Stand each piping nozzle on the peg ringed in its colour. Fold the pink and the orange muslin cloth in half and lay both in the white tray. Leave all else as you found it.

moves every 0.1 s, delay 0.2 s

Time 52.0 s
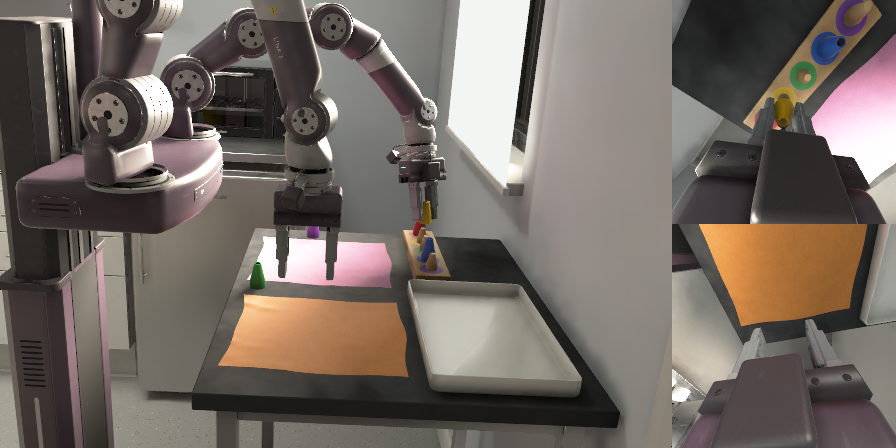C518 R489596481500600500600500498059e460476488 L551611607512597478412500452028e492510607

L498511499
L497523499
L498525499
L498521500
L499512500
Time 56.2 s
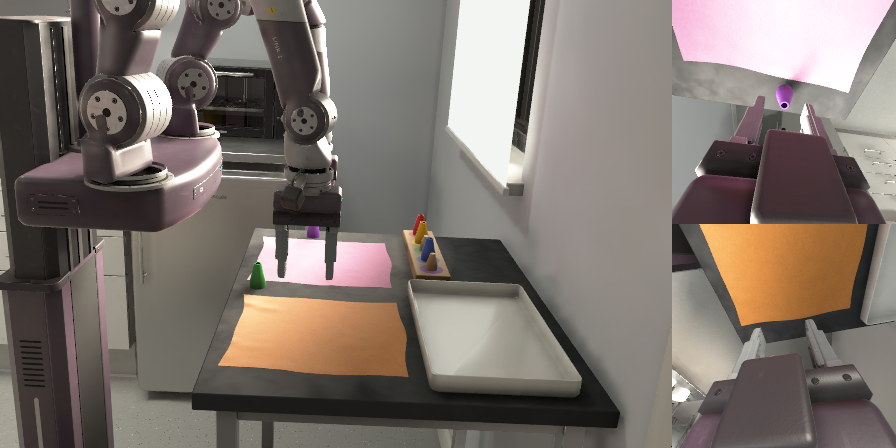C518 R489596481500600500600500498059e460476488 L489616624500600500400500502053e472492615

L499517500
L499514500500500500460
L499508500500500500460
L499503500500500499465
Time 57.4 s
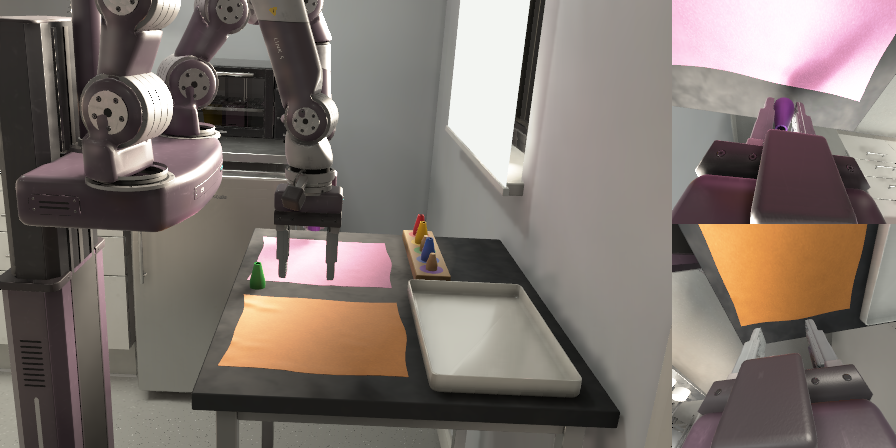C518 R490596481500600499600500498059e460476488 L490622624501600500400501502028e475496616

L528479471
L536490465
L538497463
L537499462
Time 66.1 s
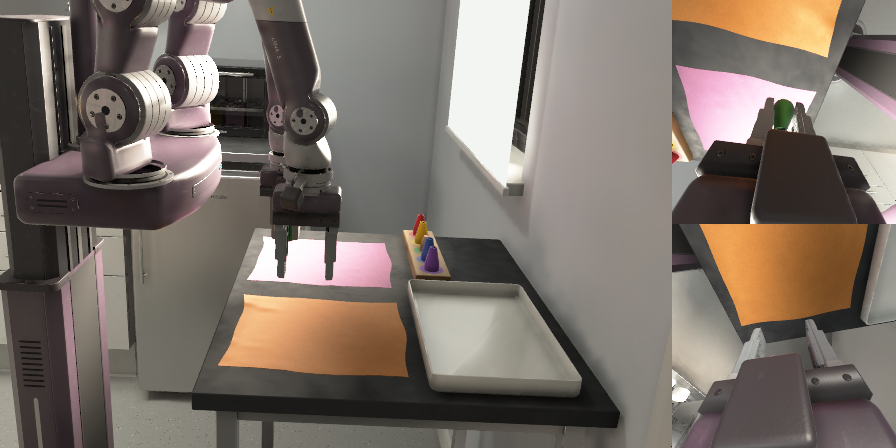C518 R489596481500600500600500498059e460476488 L481606554500600499400500501028e462483566

L546499525
L547500525
L547500525
L547499525
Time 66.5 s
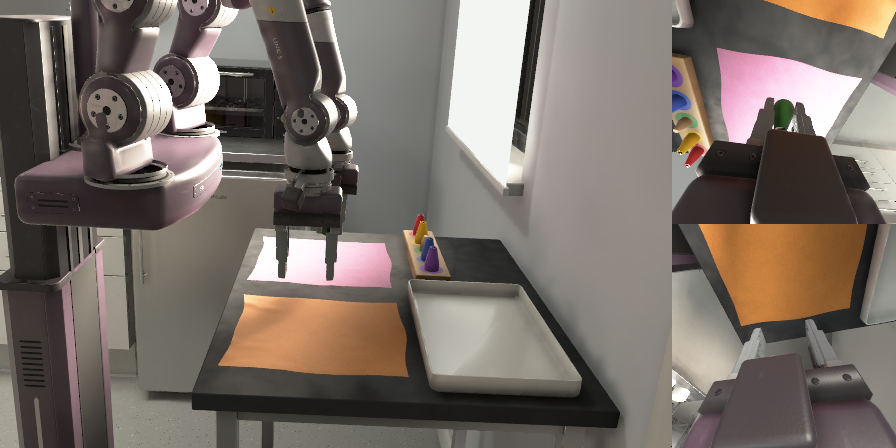C518 R489596481500600500600500498059e460476488 L501606565499600499400499502029e472486575

L548499525
L547499525
L547500525
L546500525500500499500
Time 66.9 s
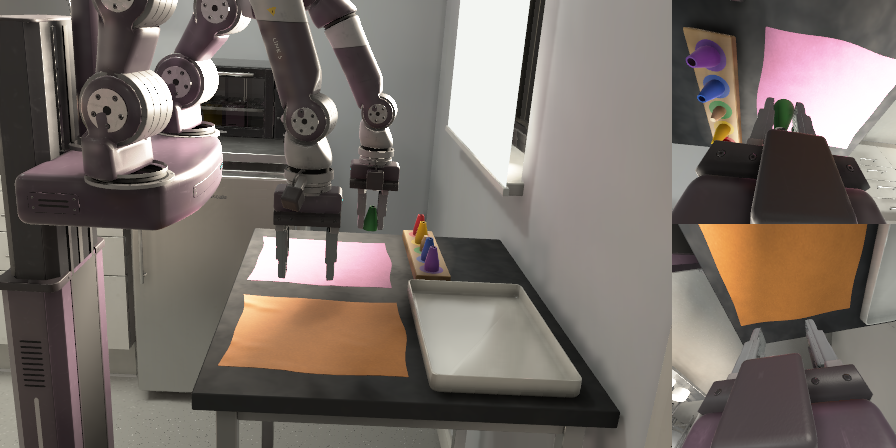C518 R489596481500600500600500498059e460476488 L522606577499600500400499501029e482492582

L547500525
L543502523
L530508516
L517514509
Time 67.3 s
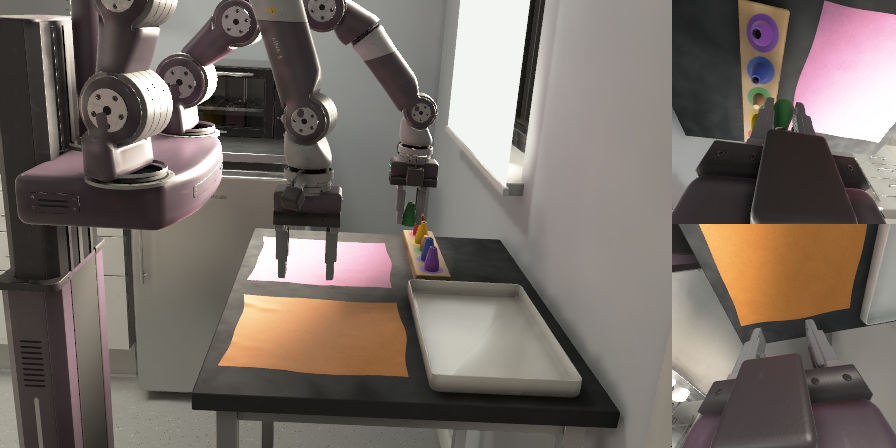C518 R489596481500600500600500498059e460476488 L542607588499600500400499501028e491503589

L507510504
hold
hold
hold
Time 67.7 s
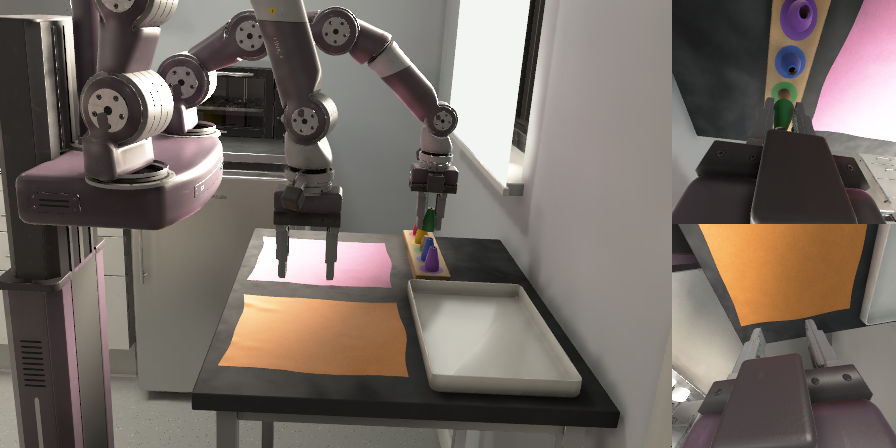C518 R490596481500600500600500498059e459476488 L552611593499600500400499501028e496512591

L498511502
L497523502
L498525502
L499520501
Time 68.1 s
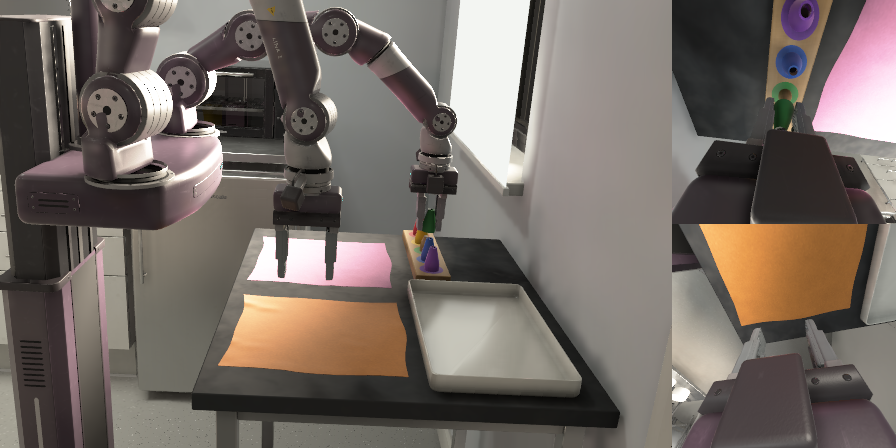C518 R489596481500600500600500498059e460476488 L551613593499600500400499501028e497513592

L499513500
L499505500500500499513
hold
L499499500
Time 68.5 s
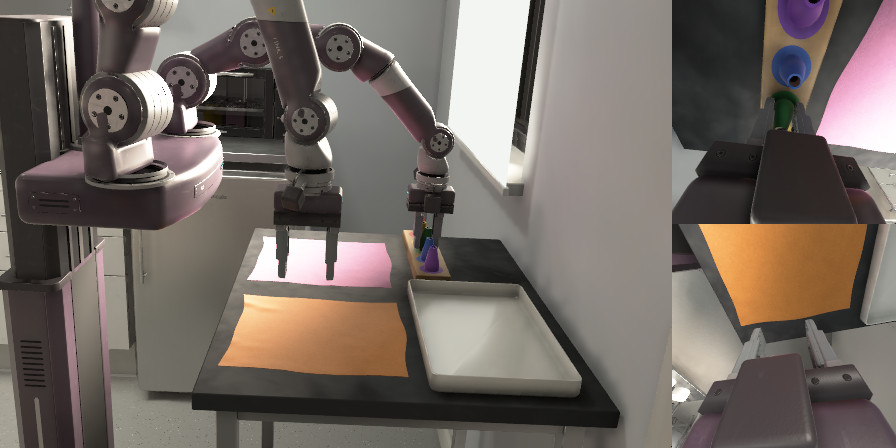C518 R489596481500600500600500498059e460476488 L551623594499600500400499501028e498519592

hold
hold
L499482500
R499500502 L497466501
R499501513 L489461504
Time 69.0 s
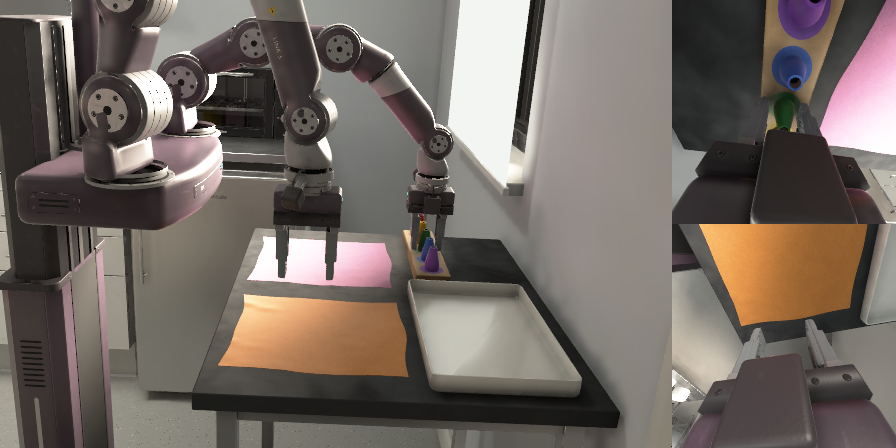C518 R489596481500600500600500498059e460476488 L551623594500600500400500501041e498520592

R501503526 L480465507500500500504
R503505541 L471478511
R503506551501499500500 L463493514
R504507555 L461500516
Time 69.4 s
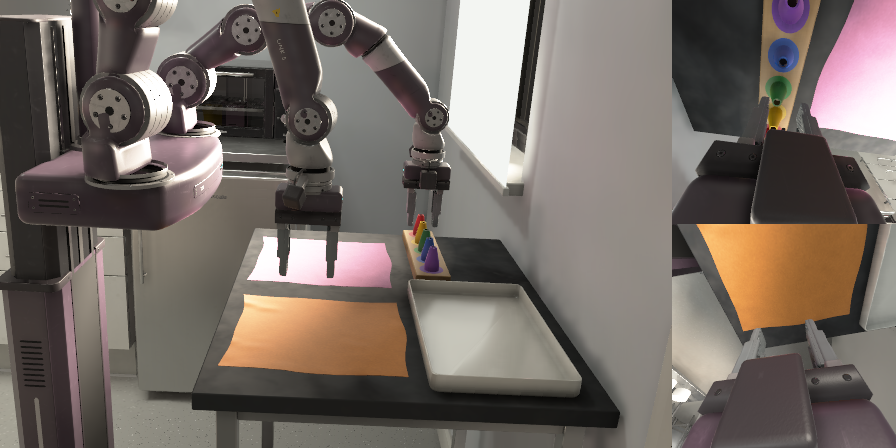C518 R490597487500600499600500498059e461477492 L547608595501600500400501501045e493506593

R504508556 L460501516500500501505
R504508555 L460500515
R504507555 L460500514500500501503
R504507555 L460501515
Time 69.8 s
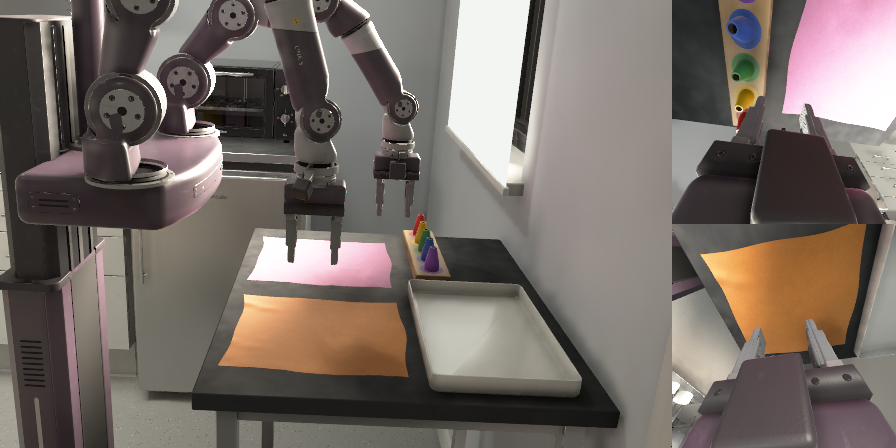C518 R492601510500600499600500499059e464480505 L531607601501600500400501501050e485496596

R504507556 L460501515
R504508556 L460500515
R503509554 L461502514501500500504
R503517548 L465511512
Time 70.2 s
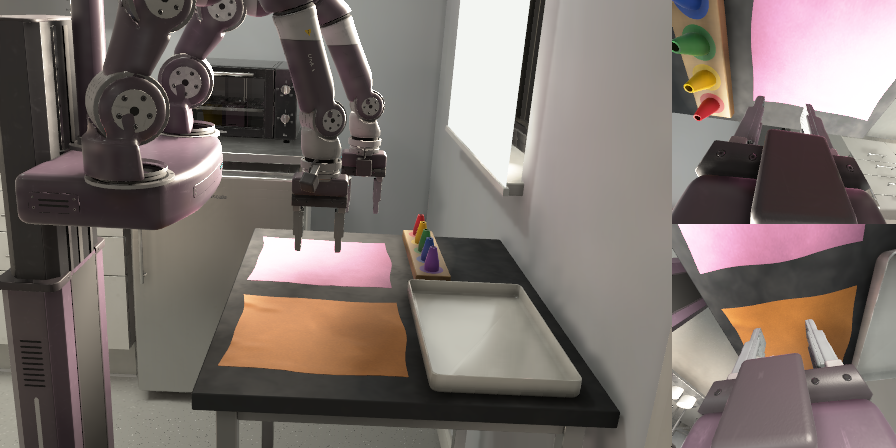C518 R494604534500600499600500499059e466485520 L513608607501600499400501501053e478490600

R503525540502499500500 L471520510
R502527523 L483524506
R500525508 L492523501
R499515501 L497514499
